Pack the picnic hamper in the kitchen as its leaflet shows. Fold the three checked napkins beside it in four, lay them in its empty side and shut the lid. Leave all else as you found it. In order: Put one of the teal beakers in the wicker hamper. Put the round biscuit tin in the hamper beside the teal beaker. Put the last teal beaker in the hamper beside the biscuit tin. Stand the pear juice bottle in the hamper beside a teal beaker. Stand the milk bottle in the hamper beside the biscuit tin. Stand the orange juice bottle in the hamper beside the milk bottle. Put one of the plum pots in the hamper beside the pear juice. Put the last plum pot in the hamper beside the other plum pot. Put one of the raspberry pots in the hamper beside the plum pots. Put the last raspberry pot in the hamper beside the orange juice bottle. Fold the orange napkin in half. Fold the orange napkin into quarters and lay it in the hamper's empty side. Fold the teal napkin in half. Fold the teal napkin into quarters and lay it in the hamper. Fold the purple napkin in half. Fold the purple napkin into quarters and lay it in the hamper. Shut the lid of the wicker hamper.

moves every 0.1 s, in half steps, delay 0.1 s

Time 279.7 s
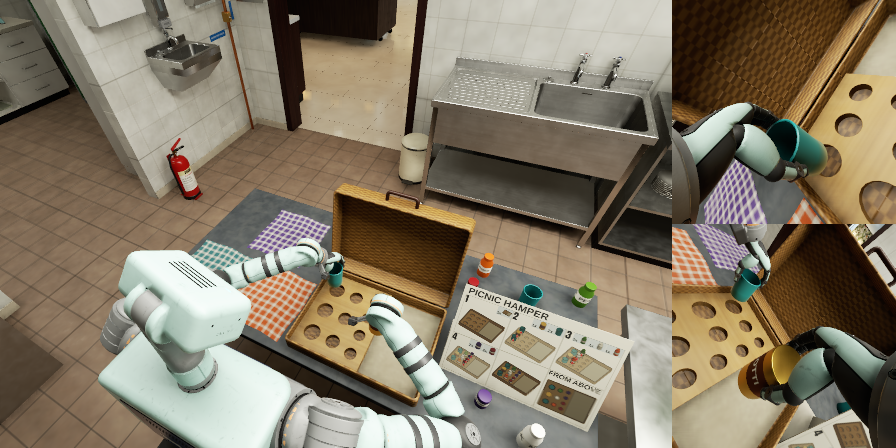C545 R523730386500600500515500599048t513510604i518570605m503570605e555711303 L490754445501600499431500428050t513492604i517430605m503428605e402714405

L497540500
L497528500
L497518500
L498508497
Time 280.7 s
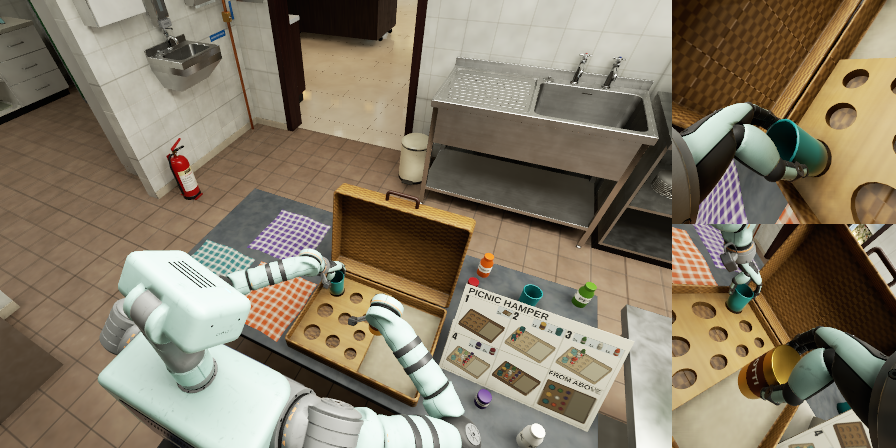C545 R523730386500600500515500599048t513510604i518570605m503570605e555711303 L490765445501600499431500428050t513492604i517430605m503428605e404717402

L499506498
L499510498
L497512500
L496512498
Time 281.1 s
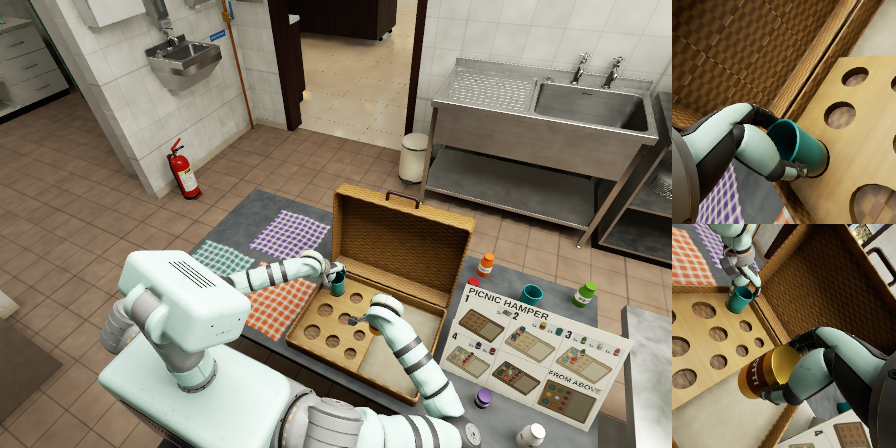C545 R523730386500600500515500599048t513510604i518570605m503570605e555711303 L491767445501600499431500428050t513492604i517430605m503428605e405717402

L498510497
L499506498
L497504500
L497502500
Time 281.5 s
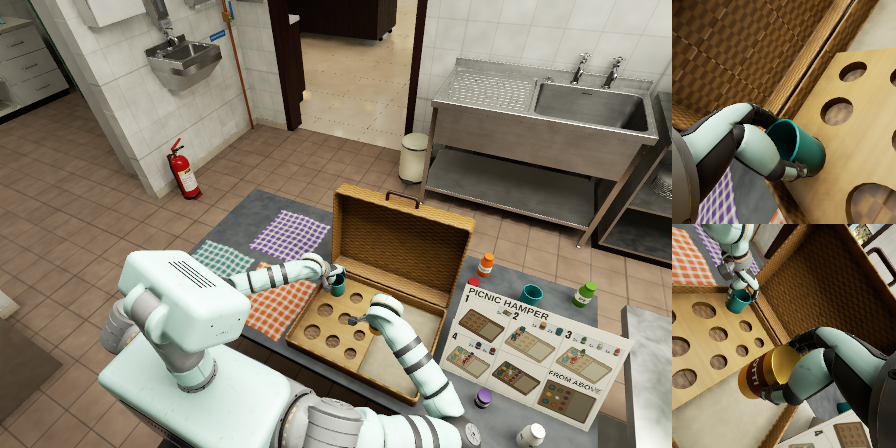C545 R523730386500600500515500599048t513510604i518570605m503570605e555711303 L490770445501600499431500428050t513492604i517430605m503428605e405718401

hold
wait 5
L497496500
hold
hold
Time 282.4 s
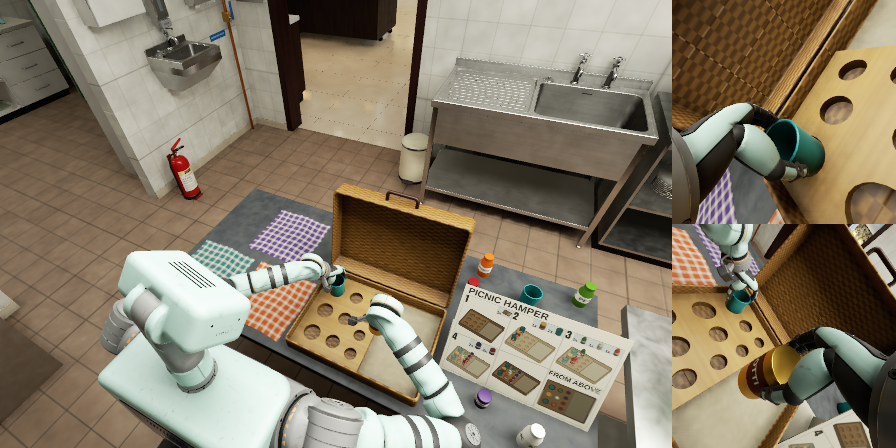C545 R523730386500600500515500599048t513510604i518570605m503570605e555711303 L490771446501600499431500428050t513492604i517430605m503428605e405718401

Lt501475496i499516498m501510498
Lt500491500i500506500m501504500
Lt500501500i500499500m500499500
Lt500501500i500498500
Lt500501500i500498500m500498500
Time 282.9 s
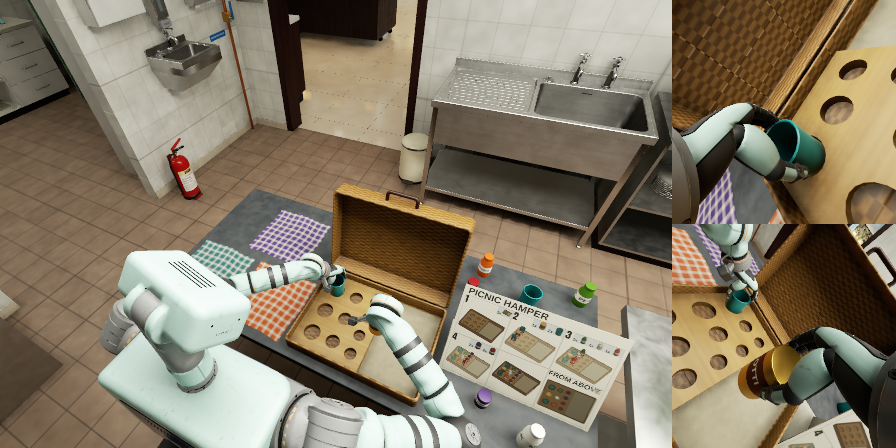C545 R523730386500600500515500599048t513510604i518570605m503570605e555711303 L490771446501600499431500428052t512494604i518430606m503428605e405718401

Lt500501500i500498500m500497500
Lt500505500i500495500m500494500
Lt500510500i500489500m500490500
Lt500508500i500491500
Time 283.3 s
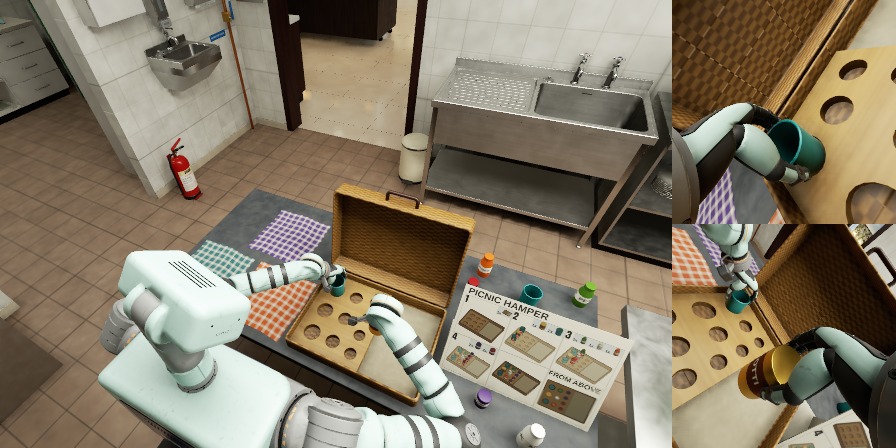C545 R523730386500600500515500599048t513510604i518570605m503570605e555711303 L490771446501600499431500428059t512496604i518426606m503424605e405718401

Li500496500m500496500
Lt501500500m501501500
hold
Lt500499500
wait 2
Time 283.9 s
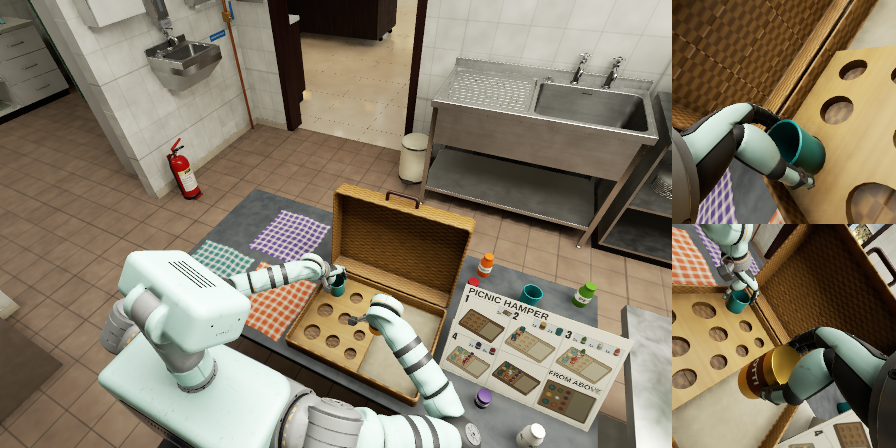C545 R523730386500600500515500599048t513510604i518570605m503570605e555711303 L490771446501600499431500428073t513503604i518418606m504418605e405718401

L496482498
Rm501487497 L496464498
L497446500
L497434500
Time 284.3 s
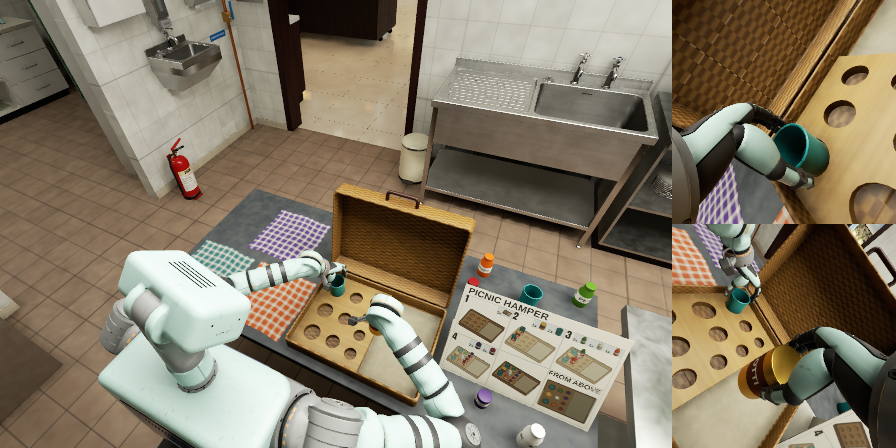C545 R523730386500600500515500599048t513510604i518570605m503570605e555711303 L490766446501600499431500428072t513503604i518418606m504418605e404717401

L495432496
R496496501 L489434496
R486500508 L477444493
R475504519 L462454486e462496513
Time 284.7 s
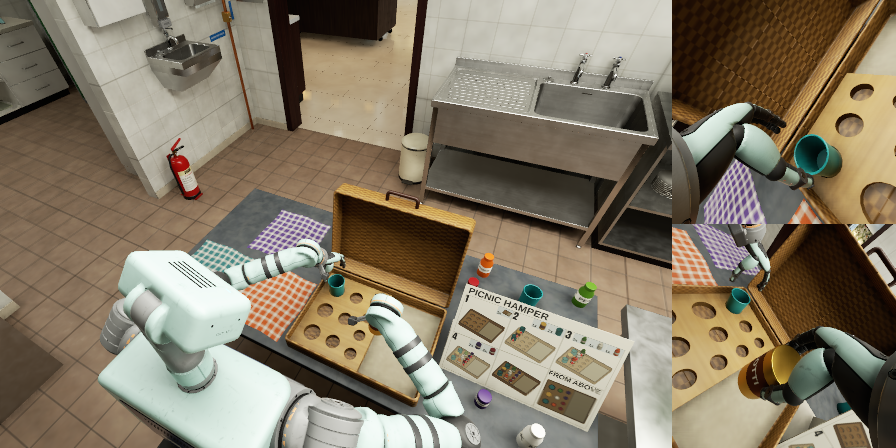C545 R522730387500600500515500599048t513510604i518570605m504570605e555711303 L489752445501600500431501428072t513503604i518418606m504418605e402715404

R460508530 L447464483500500500500
R451512538 L438474482
R449512542 L436476478
R450512540502502499500 L435476477
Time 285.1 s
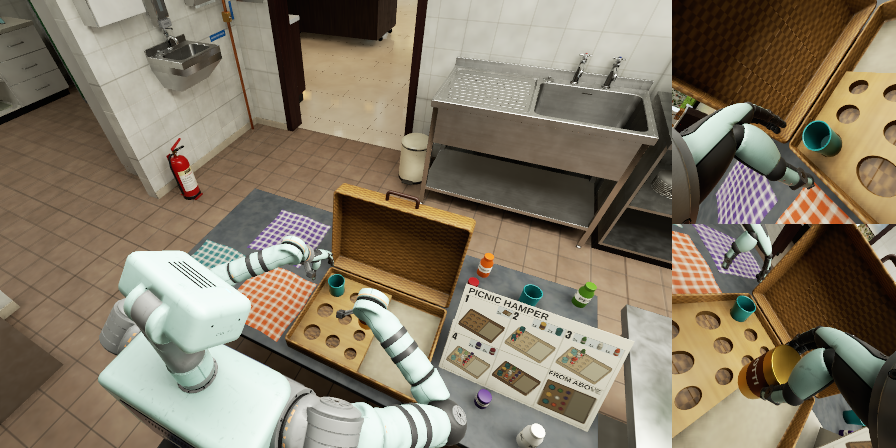C545 R515733393500600500515500599048t513510604i518570605m504570605e551714312 L479745442502600500431501428072t513503604i518418606m504418605e391716406

R449512539 L436476478
R449512539 L437476477
R449512539 L437476477
R450512540 L436476478500498503500
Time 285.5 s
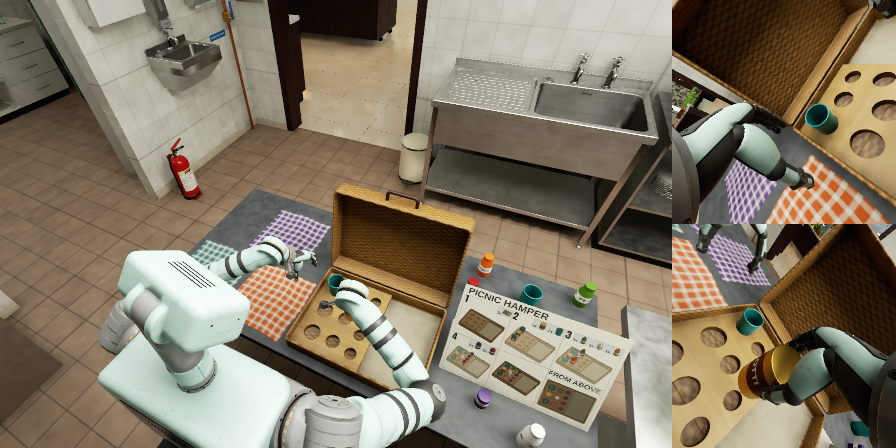C545 R503737404500600500516500599048t513510604i518570605m504570605e543718323 L464740437502600500431501428072t513503604i518418606m504418605e378717405

R450512540 L436478478
R450512540 L437476477
R450514540 L437476477
R452514539 L440476478
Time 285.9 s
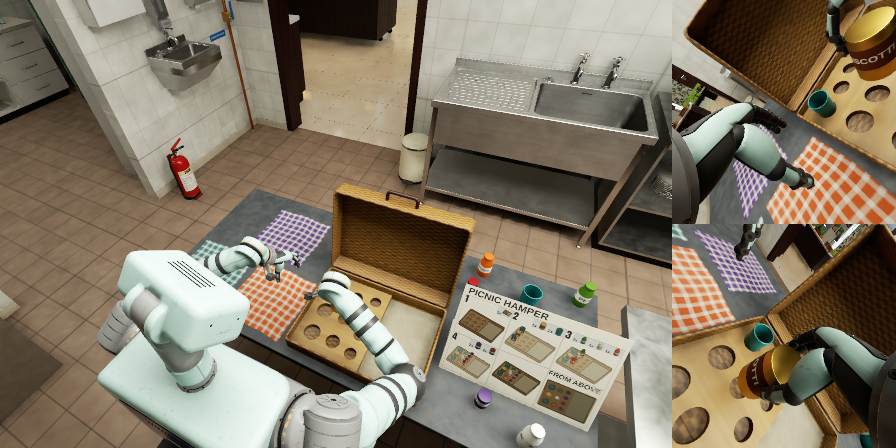C545 R492740413500600500516500599048t513510604i518570605m504570605e534719334 L450735432501600501432501427072t513503604i518418606m504418605e365715404

R453514538503502500500 L447480480
R457516535 L457484483
R463524528 L470486487
R476536518 L480490490
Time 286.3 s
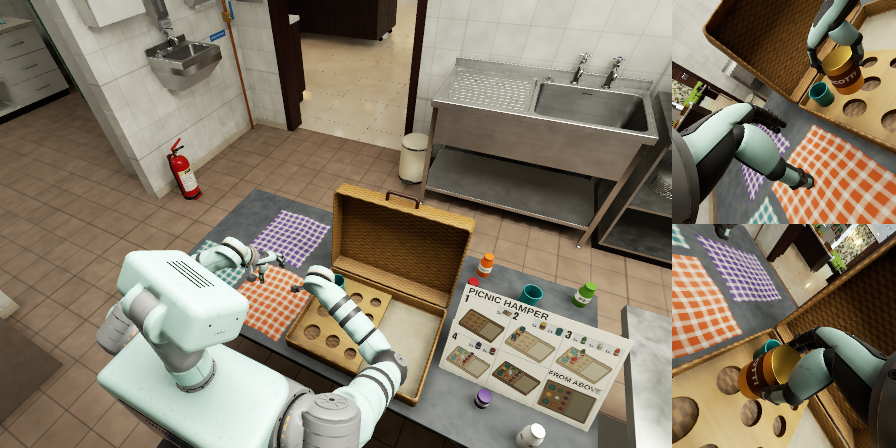C545 R481745422501600500516500599048t513510604i518570605m504570605e525719342 L439731429501600500432501427072t513503604i518418606m504418605e354712401

R489548508
R498556501
R503554498
R502544496
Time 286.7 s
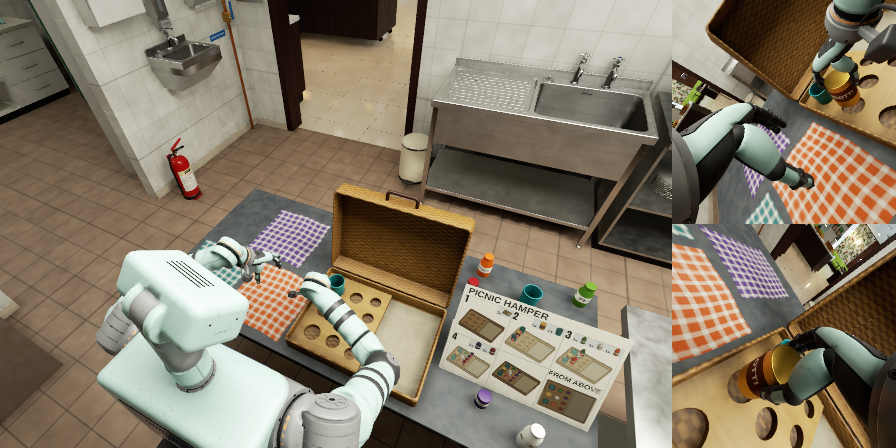C545 R479757424501600501516499599048t513510604i518570605m504570605e521721342 L437730428501600500432500427072t513503604i518418606m504418605e351710401

R502530496
R502518496
R500506497500500500500
hold
